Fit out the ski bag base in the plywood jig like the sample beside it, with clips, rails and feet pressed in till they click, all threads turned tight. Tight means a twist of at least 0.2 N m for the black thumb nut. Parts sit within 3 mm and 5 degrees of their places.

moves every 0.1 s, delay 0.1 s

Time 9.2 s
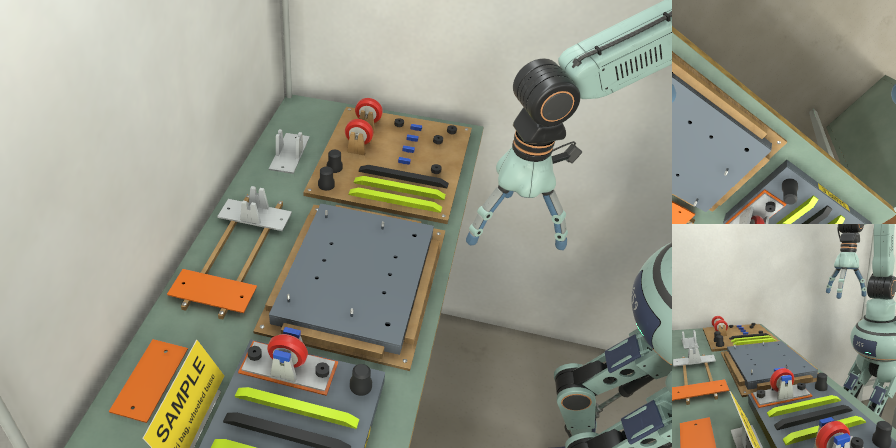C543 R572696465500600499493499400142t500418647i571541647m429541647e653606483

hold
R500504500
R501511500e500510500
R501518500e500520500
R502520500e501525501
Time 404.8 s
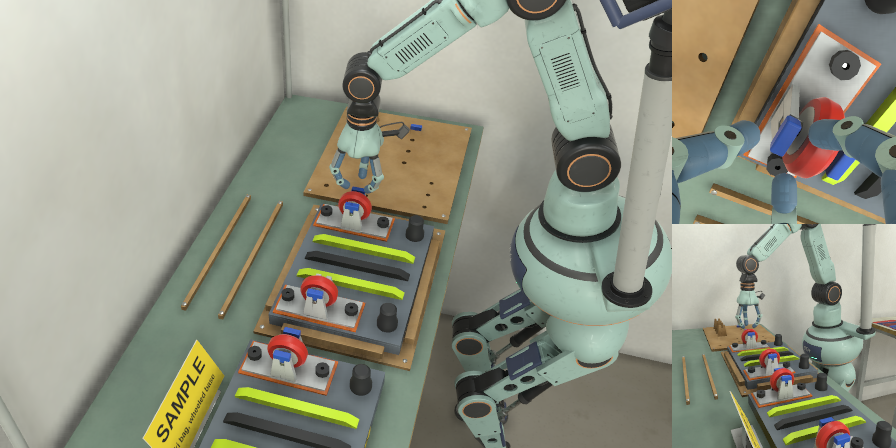C543 R511736541500600499469499405038t500474646i523513646m477514646e580622533

hold
hold
Rt500504500i496498500m504498500
hold
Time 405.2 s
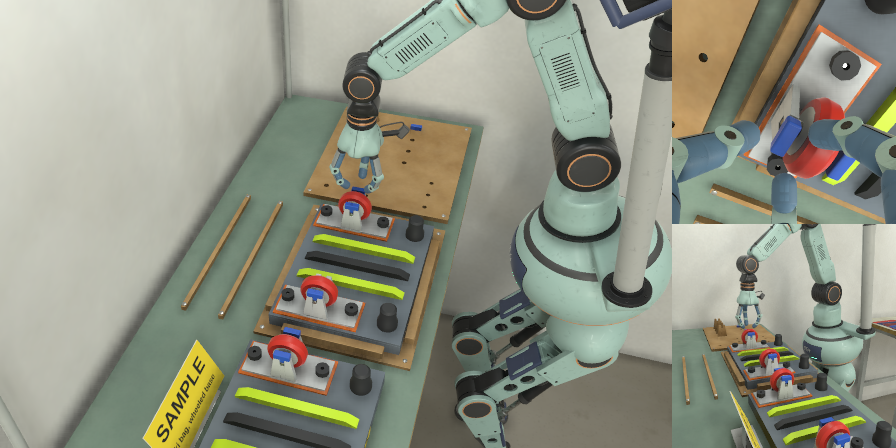C543 R511736541500600499469499405038t500474646i523513646m477514646e580622533

Ri496498500m504498500
Rt500504500i496498500m504497500
Ri496498500m504497500
Rt500504500i496498500m504497500
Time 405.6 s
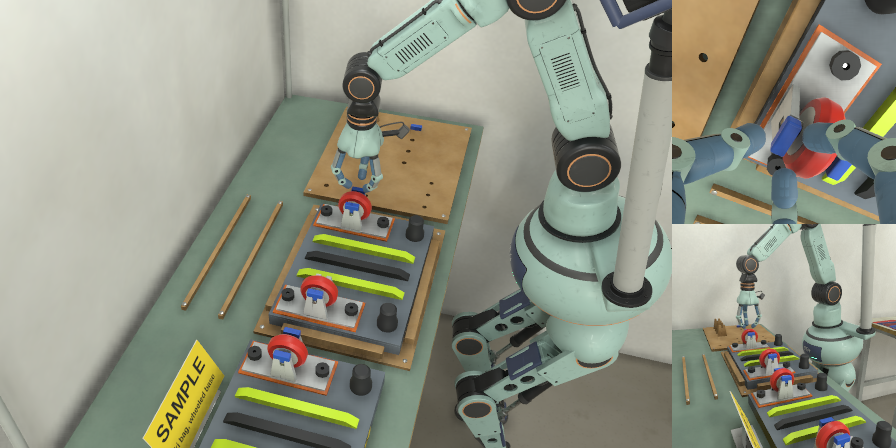C543 R511736541499600499469499405028t500478646i519511646m481511646e580622533

Rt500504500i496497500m504498500
Ri496497500m504498500
Rt500504500i496497500m504498500
Rt500504501i496498500m504498500
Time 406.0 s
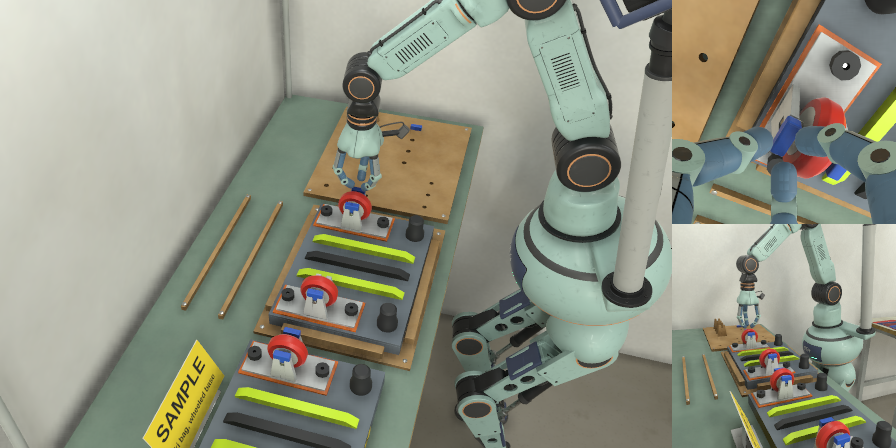C543 R511736541499600499469499405017t500483646i514508647m486508647e580622533

Rt500504501i496498500m504498500
Rt500504500i495498500m504497500
Rt500506500i495497500m504497500
Rt500506500i495497500m505497500
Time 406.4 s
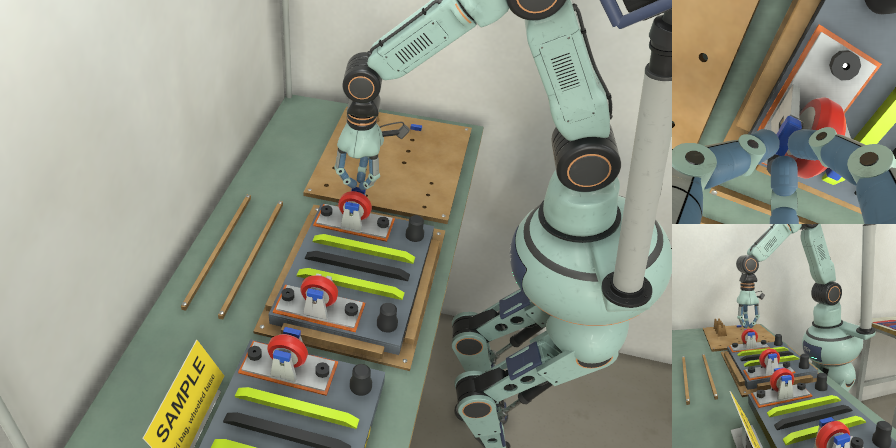C543 R510736541499600499469499405007t500488647i510506647m490506647e580622533

Rt500505500i495497500m505497500
Rt500503498i496497498m504498498
R500501500t500506497i493496496m507496496
R500503500i493496496
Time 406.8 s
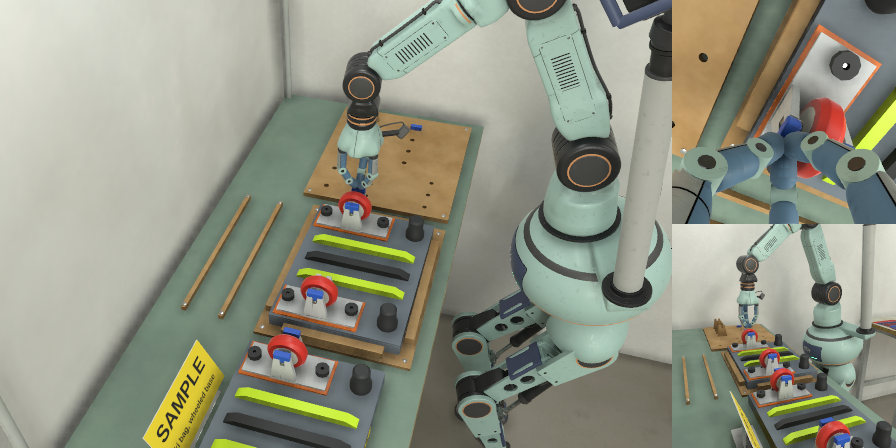C543 R510736541499600499469499405000t500492647i506504648m493504647e580622533

R500504500
R500505500
R500505500
R501506500
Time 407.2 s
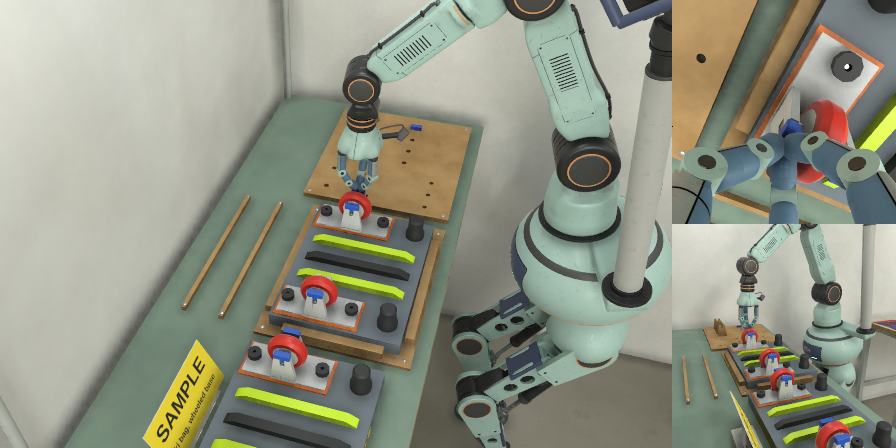C543 R510738541499600499469499405000t500493647i506504647m493503647e579622533

R500508500
R500510500
R500512500
R501514501
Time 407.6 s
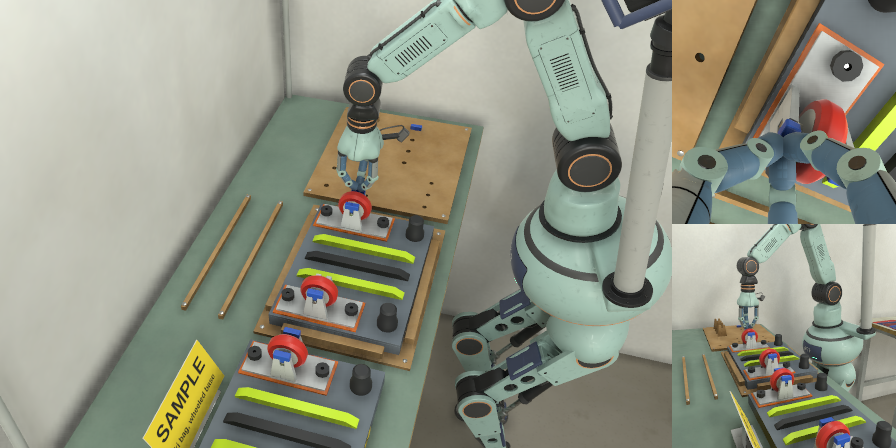C543 R510738541499600499469499405000t500492647i506503647m493503647e579623533

R501515501t500505498i494498498m506498498
R501517501
R500519501t500508496i491496496m509497496
R499501501500500499500t500516491i482491489m519491489
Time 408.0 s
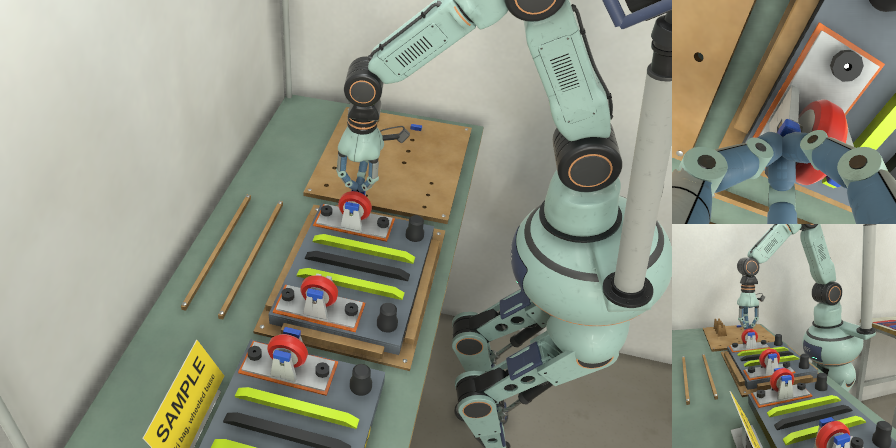C543 R510738541498600499469499405000t500492648i506502646m493502646e579623533

Rt500523485i473486480m527486480
Rt500523485i473484478m527485478
Rt500522486
R501501500
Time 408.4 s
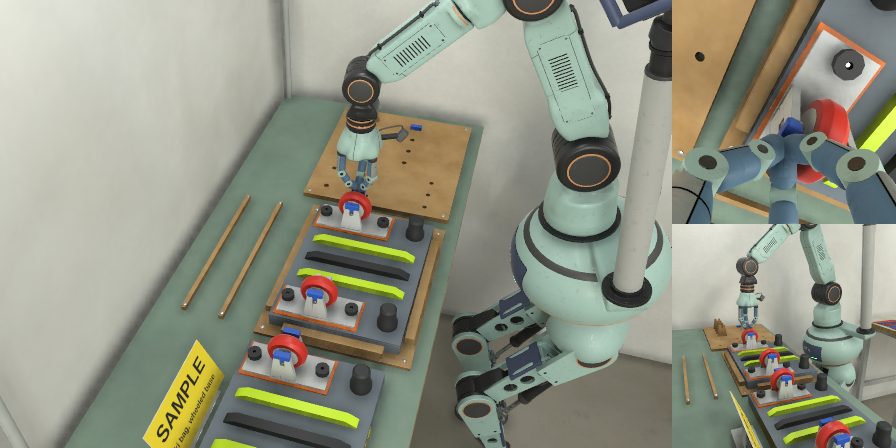C543 R510738541499600499469499405000t500494647i505503646m494503646e579623533

hold
R501499500t500520487i475485480m525486480
R502494500t500507493i488493489m512494489
R501490501t500487498i509506498m492506498
R500491501t500477500i521513500m480513500
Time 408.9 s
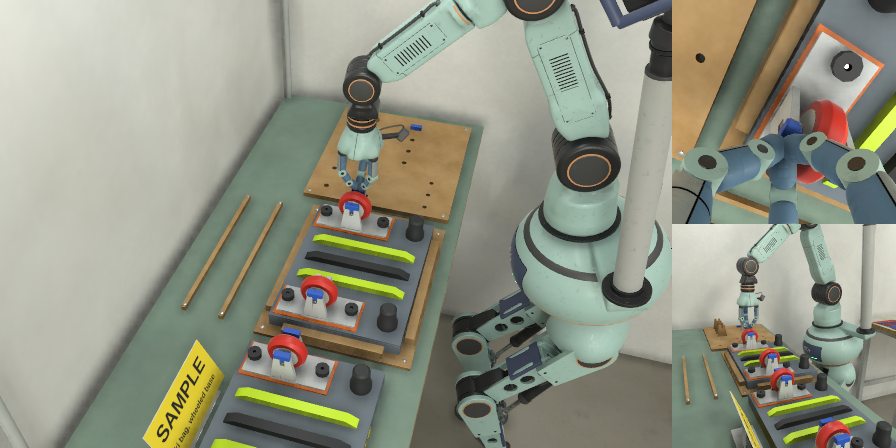C543 R511737541499600499469499405000t500493646i505503646m494503646e580622533

R501494503t500478502m480513503
R503493508t500487501i514508502m486508502
R508493517t500496500
R516495535m498501500
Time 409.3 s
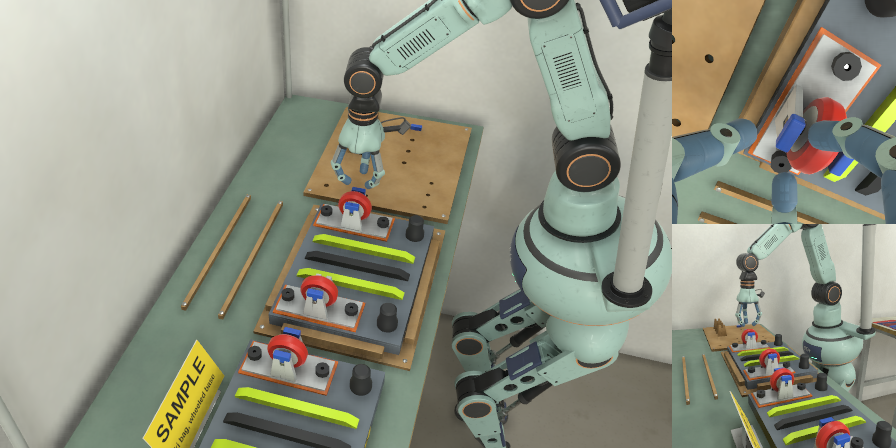C543 R511734543499600499469499405041t500470646i524514646m476514647e582621533

R522498550500499499500
R525502556t500501500
R525505555
R525507555
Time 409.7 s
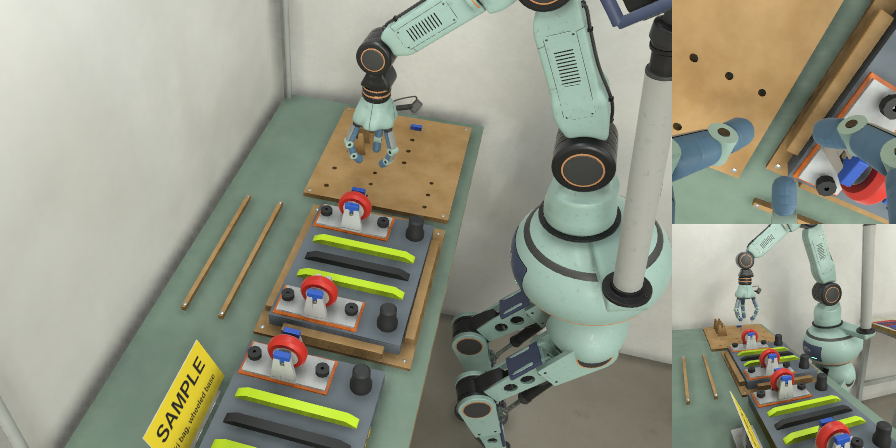C543 R520733562499600498470498405044t500470646i526515646m474515646e586620537

R525509556
R524510556
R524511557502499500500
R525513556
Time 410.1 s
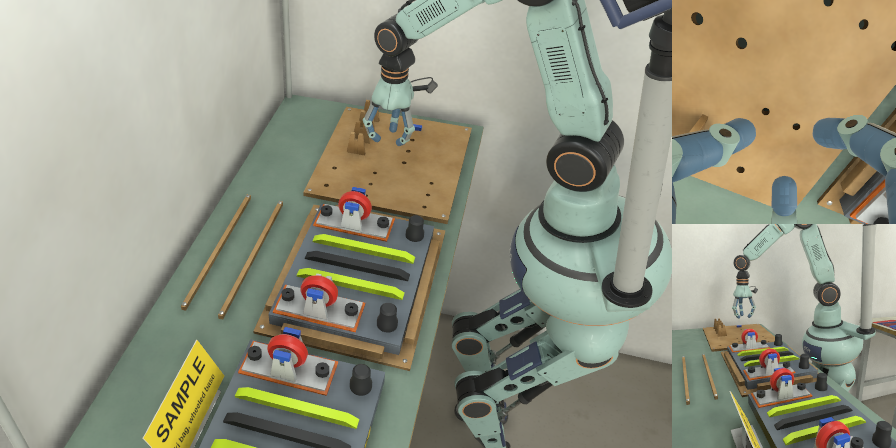C543 R530736587499600498470498405044t500471646i526515646m474515646e585621544

R525514556
R524516556
R524517555
R523520554501499499500
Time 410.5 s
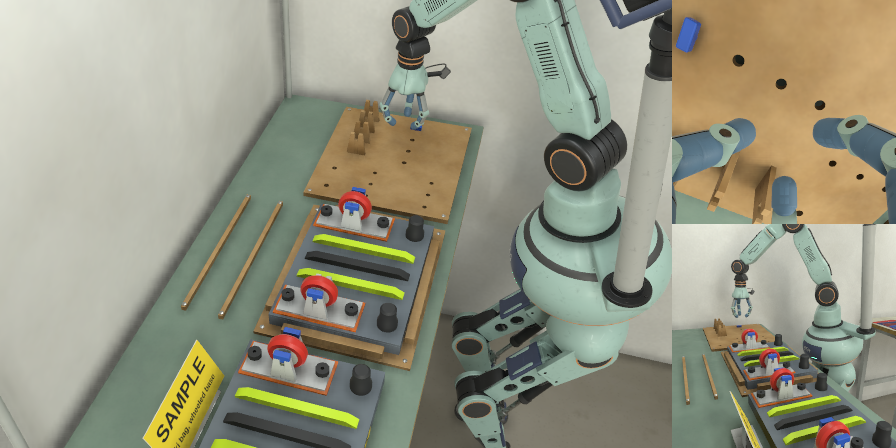C543 R541742611499600499471499404044t500471646i526515646m474515646e582626557

R522522550
R517522539
R512520527
R506513514
